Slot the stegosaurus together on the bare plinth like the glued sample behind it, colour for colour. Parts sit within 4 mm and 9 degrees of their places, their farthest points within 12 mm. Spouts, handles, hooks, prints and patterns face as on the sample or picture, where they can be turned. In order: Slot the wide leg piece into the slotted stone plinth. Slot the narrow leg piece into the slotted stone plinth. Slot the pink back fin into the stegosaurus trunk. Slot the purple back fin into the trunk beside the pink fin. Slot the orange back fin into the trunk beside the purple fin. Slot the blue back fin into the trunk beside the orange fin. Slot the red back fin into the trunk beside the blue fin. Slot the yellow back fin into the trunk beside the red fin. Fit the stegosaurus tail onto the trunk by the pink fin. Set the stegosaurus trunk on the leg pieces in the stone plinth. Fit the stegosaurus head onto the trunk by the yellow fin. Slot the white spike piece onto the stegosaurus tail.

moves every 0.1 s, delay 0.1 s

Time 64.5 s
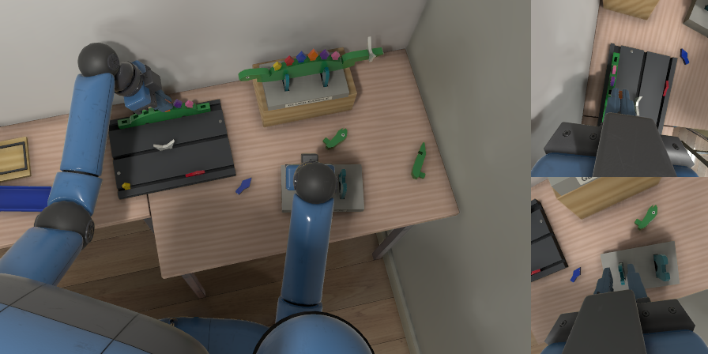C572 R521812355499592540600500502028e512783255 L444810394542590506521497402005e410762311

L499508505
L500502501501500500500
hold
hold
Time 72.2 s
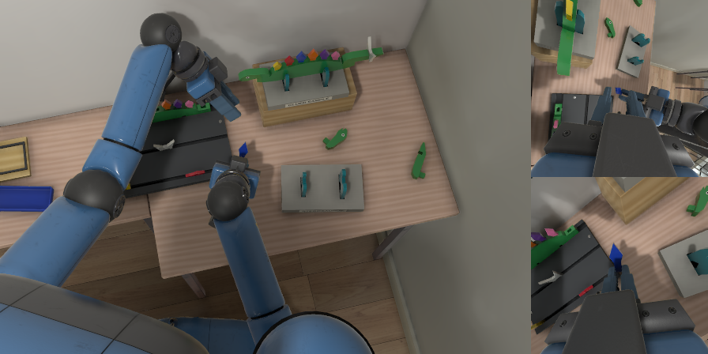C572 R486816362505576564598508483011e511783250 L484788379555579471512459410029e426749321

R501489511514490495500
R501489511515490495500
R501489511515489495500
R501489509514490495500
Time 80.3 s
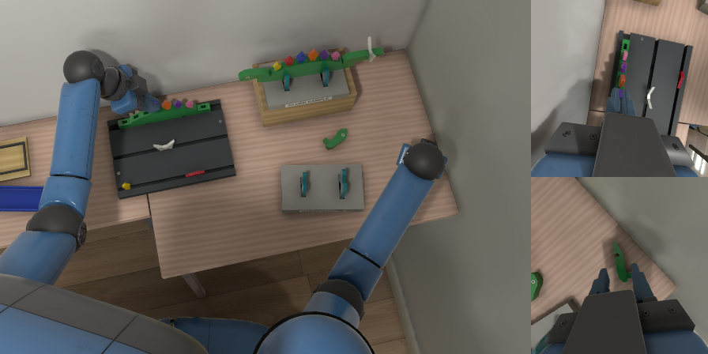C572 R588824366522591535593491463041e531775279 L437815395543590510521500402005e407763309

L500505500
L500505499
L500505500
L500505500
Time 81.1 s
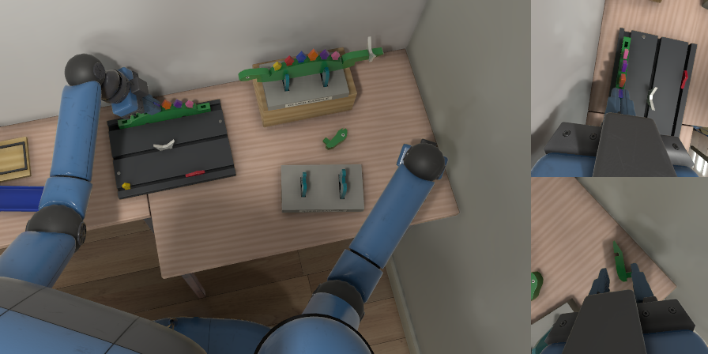C572 R588824366522591535593491463041e531775279 L437818395543590510521501402005e407763310

L500503500499500500521
L500501499
hold
hold
hold
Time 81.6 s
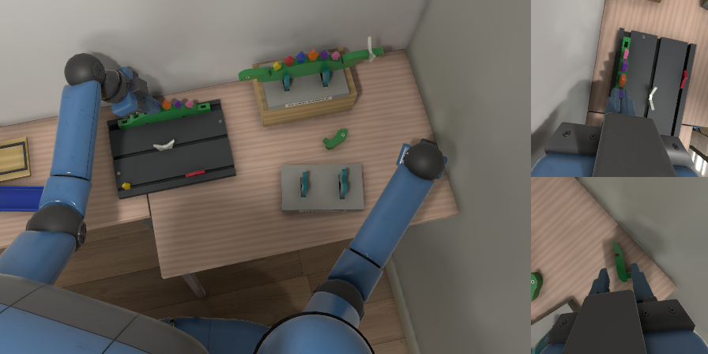C572 R588824366522591535593491463041e531776279 L437818395544590509521500402011e407763309

L500499500
hold
hold
hold
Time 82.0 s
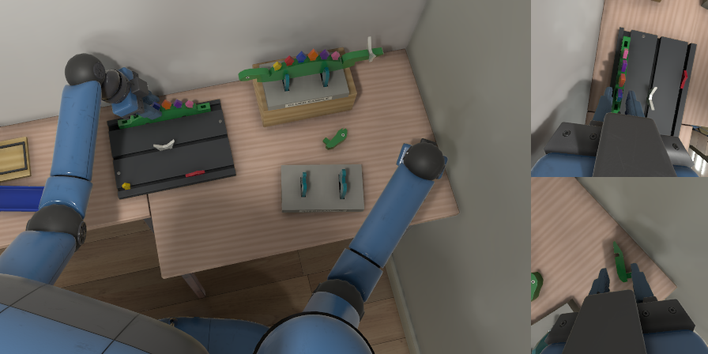C572 R588824366522591535593491463041e531776279 L437818395543590509521500402026e407763310

L500489500
L500479500500500501500
L498474499499500506500
L498473497498501512500
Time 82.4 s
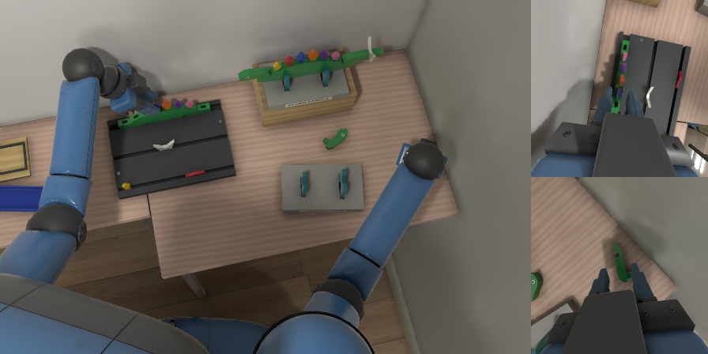C572 R588824366522591535593491463041e531775279 L436812395542590509521500402026e407763310

L506476492498501515500
L515483487498501517500
L521495483497501517500
L524505481497501517500
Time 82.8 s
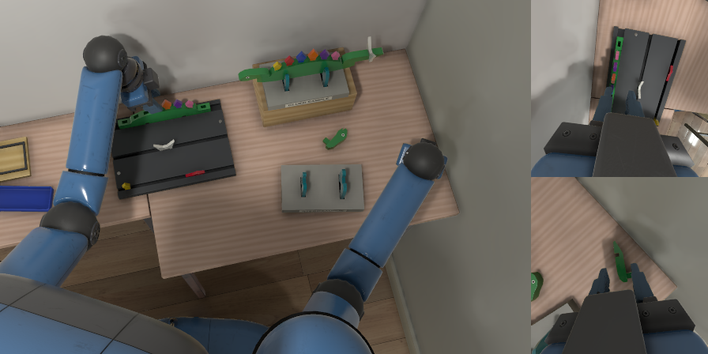C572 R588824366523591535593491463041e531775279 L440803391520598506520502402026e413762310

L523511480497500517500
L521514479497500517500
L520516478497500517500
L518517477497500517500
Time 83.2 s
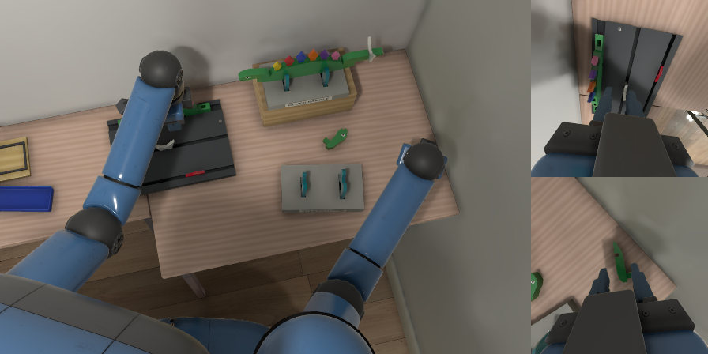C572 R588824366523591535593491463041e531775279 L450809382493600501519502402026e424762308

L516517476496499517500
L515517475496499517500
L513517474496499517500
L510517473496499516500
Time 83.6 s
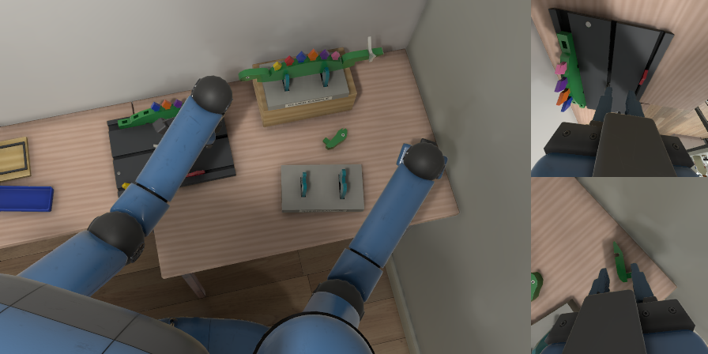C572 R588824366523591535593491463041e531775279 L457817371467594495520502402026e434760305

L506516476496499514500
L503513480496499511500
L502511487497499508500
L501509494499499505500
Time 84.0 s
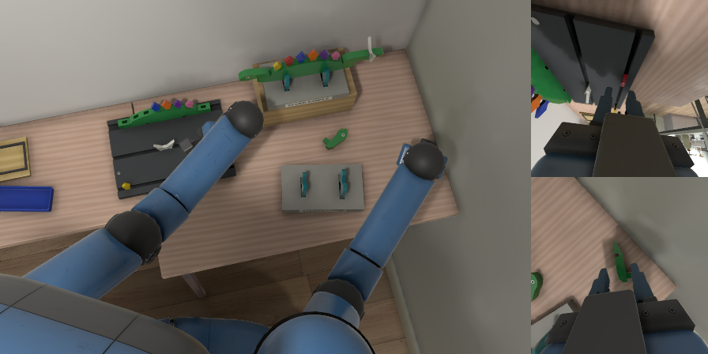C572 R588824366522591535593491463041e531775279 L460824361448585489521500402026e443755305

L499505497
hold
hold
hold
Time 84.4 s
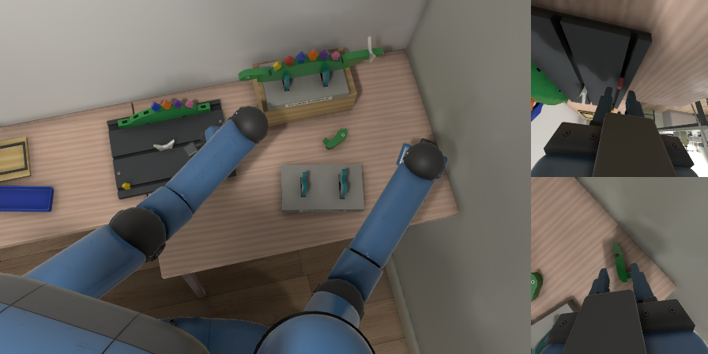C572 R588824366522591535593491463041e531775279 L460825360446584488522500402026e444754306

L501504501
L501509501
L500509500
L500508500500500499473
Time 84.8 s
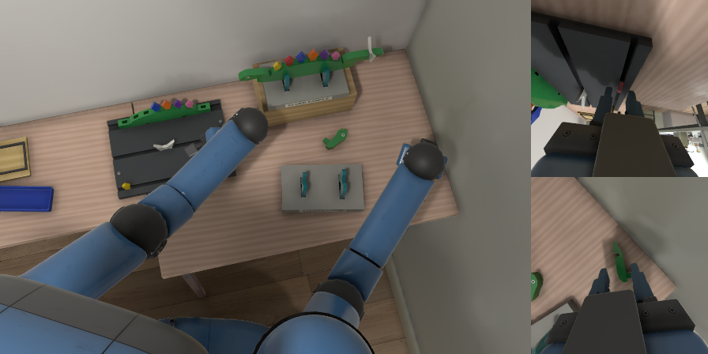C572 R588824366522591535593491463041e531775279 L460828360446584488522500402026e445752307

hold
L500502500500500500500
hold
hold
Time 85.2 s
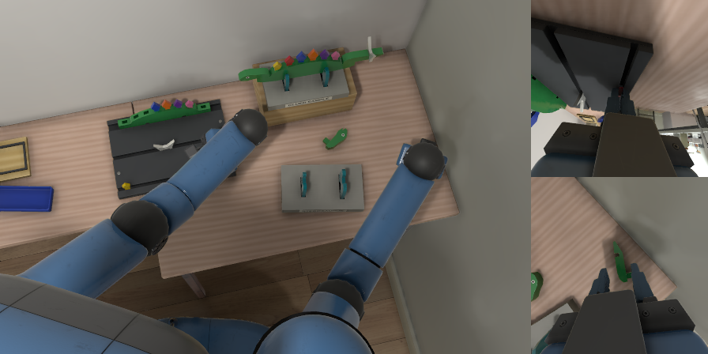C572 R588824366522591535593491463041e531775279 L460830360447584488522500402006e446751308

hold
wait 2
L499499500501500496500
L498497500502500492500
L495495499503500487500
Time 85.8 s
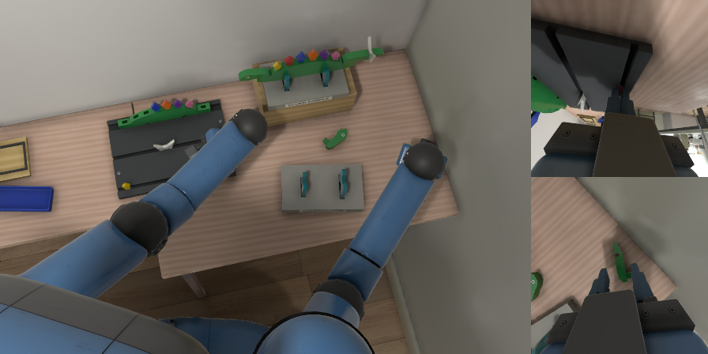C572 R588824366522591535593491463041e531775279 L460829360449585489522500402005e444754307

L494495498504500483500
L492496498504500482500
L493496498504500483500
L494497499504500483500
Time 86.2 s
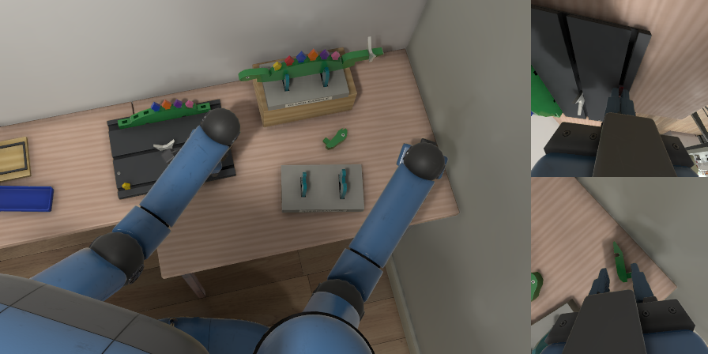C572 R588824366522591535593491463041e531775279 L458827360471595494522500402005e432767296

L494498499504500482500
L494499499504500482500
L493499498503500482500
L493499498504500482500
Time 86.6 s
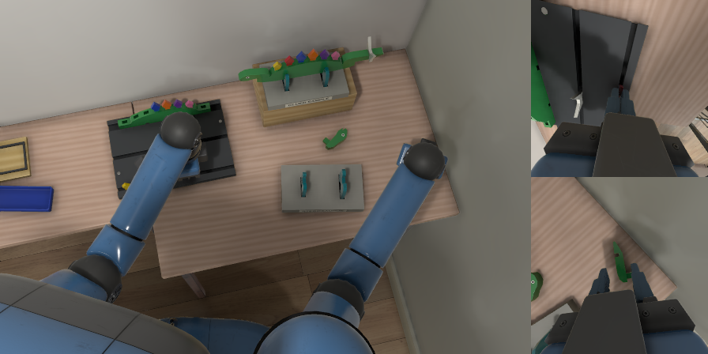C572 R588824366522591535593491463041e531775279 L455826359501600501522501402005e419776286

L494499499504500482500
L494499499504500482500
L493499499504500482500
L493500498504500482500
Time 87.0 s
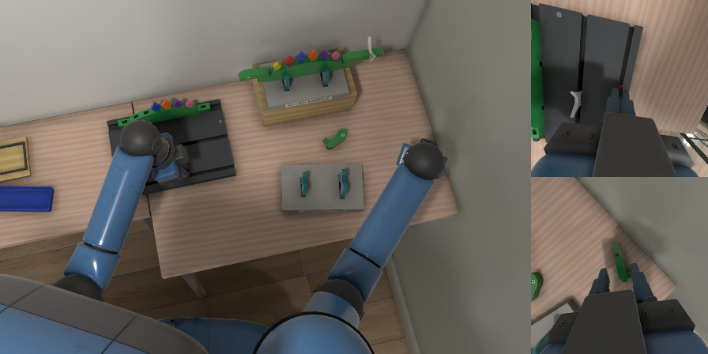C572 R588824366522591535593491463041e531775279 L452826358528596507522500402005e411779278

L494501498504500481500
L494501499504500482500
L494501499504500482500
L494502498504500482500
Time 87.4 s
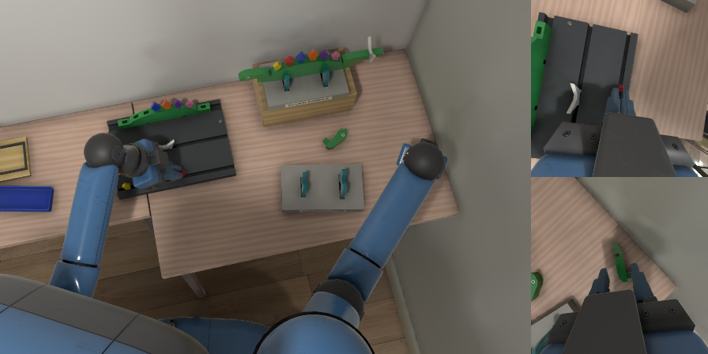C572 R588824366522591535593491463041e531775279 L449826358554583512522500402005e406781271

L495503498504500483500
L496503499503500487500
L497502500502500491500
L499501500
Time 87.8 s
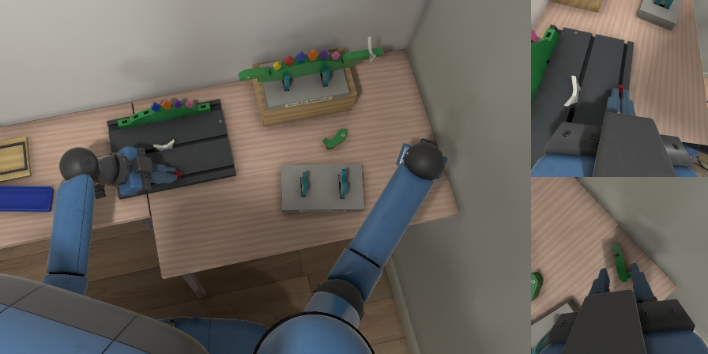C572 R588824366522591535593491463041e531775279 L447827357570569516522500402005e404782268

L500500500500499499500
L500500500
L500500500500500500500
L500500500500500500521
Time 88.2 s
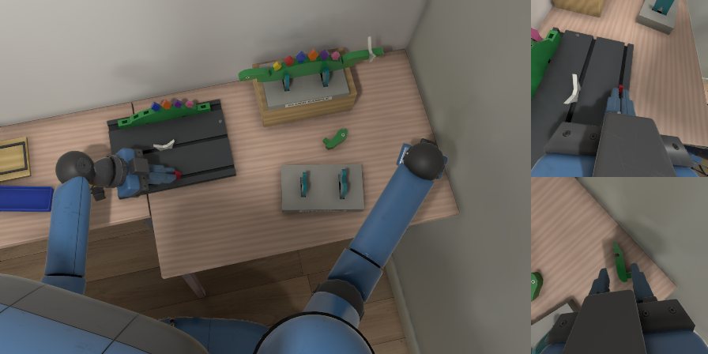C572 R588824366522591535593491463041e531775279 L447827357573566517522500403005e404782268

hold
hold
hold
hold
hold
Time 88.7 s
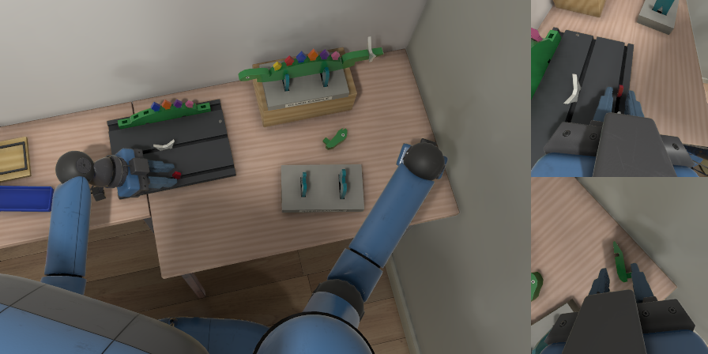C572 R588824366522591535593491463041e531775279 L447827357573566517523500403026e404782268

hold
hold
L502498500498501508500
L504497500497501515500
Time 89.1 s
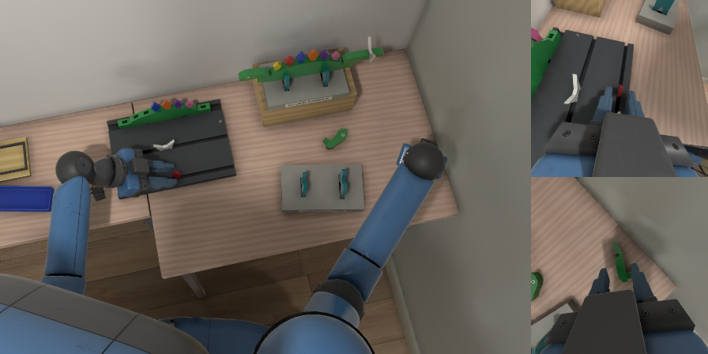C572 R587824366523591535593491463041e531775279 L447827357570570516522500402026e404782268

L505495500496500517500
L505495500496500517500
L504494501496500517500
L503495501496500516500
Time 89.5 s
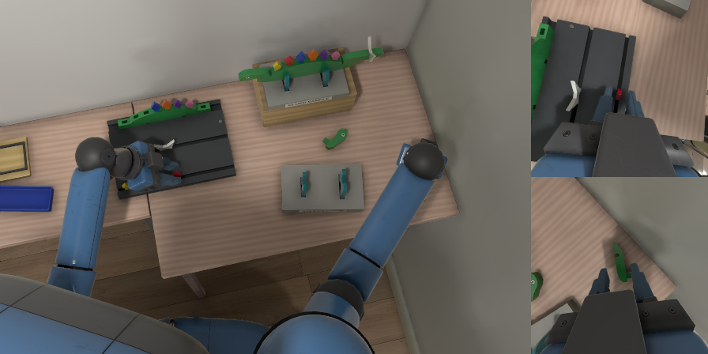C572 R588824366522591535593491463041e531775279 L449825358552585512522500402026e406781271

L502496501498500510500
hold
hold
hold
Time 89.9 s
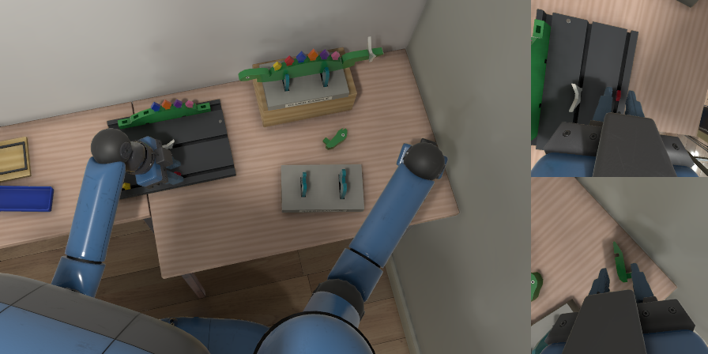C572 R588824366522591535593491463041e531775279 L450824358541591509522500402026e408780275

hold
hold
hold
hold
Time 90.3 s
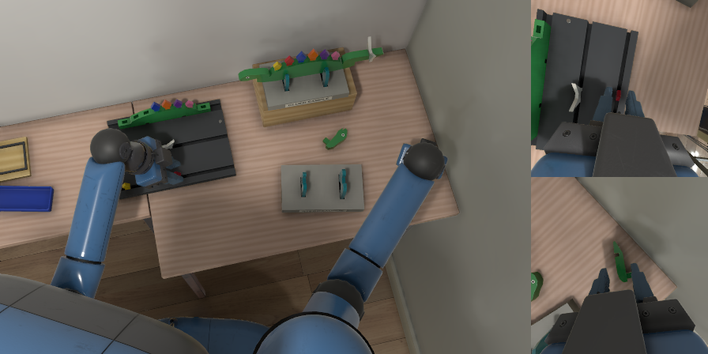C572 R588824366522591535593491463041e531775279 L450824358541591509522500402026e408780275

L500503500
L500506500
L499510500
L499512499500501501473
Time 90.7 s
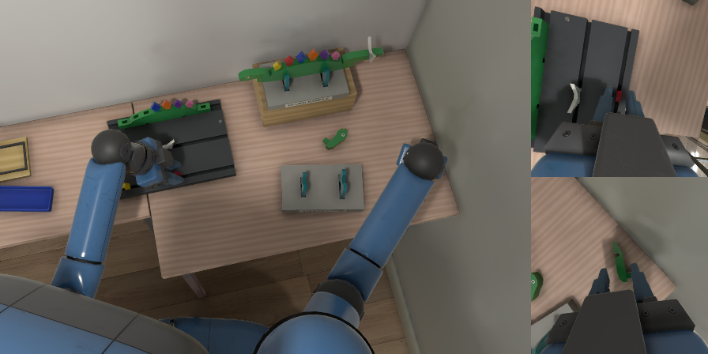C572 R588824366522591535593491463041e531775279 L450826358542590509522500402026e408780275

L500508499
L501503500500500500500
hold
hold
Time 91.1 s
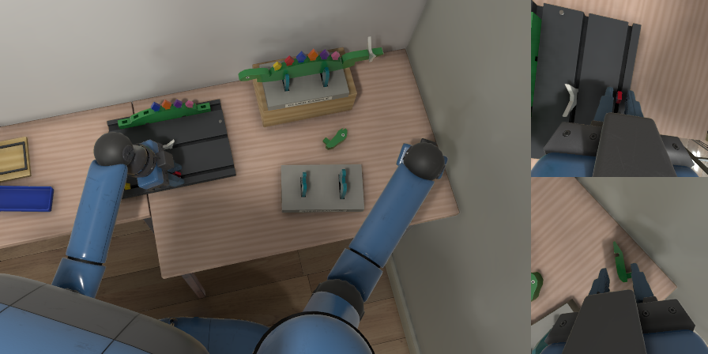C572 R588824366522591535593491463041e531775279 L450829358541591509521500402017e408780275

hold
hold
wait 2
L499489502500501500500
L498478506499502501500
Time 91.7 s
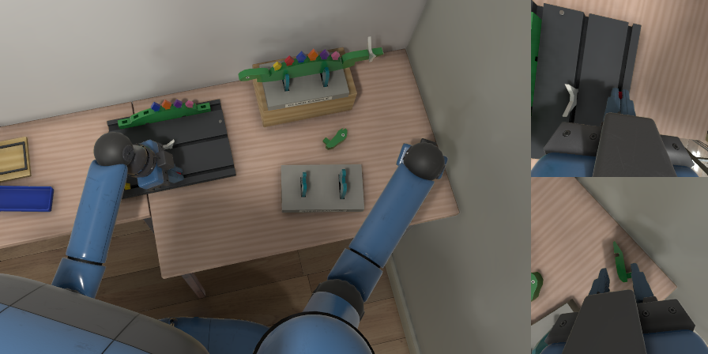C572 R588824366522591535593491463041e531775279 L450828358541591508521500402006e408780275

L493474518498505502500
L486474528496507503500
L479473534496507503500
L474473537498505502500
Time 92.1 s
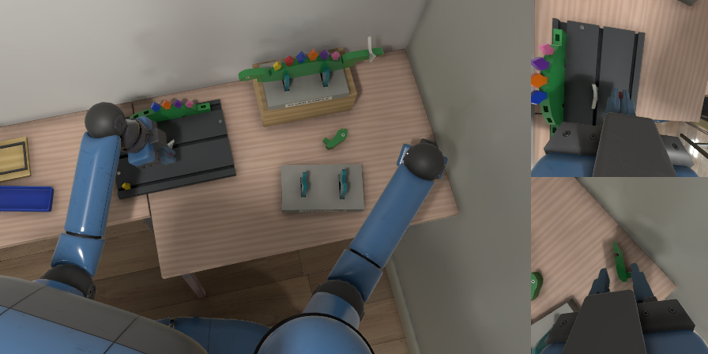C572 R588824366522591535593491463041e531775278 L444816369538592501512496401006e409775291

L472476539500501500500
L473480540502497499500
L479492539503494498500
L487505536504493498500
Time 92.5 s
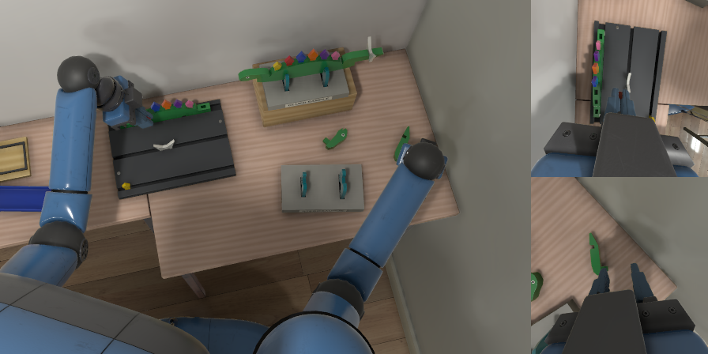C572 R588824366522591535593491463041e531775279 L433808385539592502513497401006e407768303

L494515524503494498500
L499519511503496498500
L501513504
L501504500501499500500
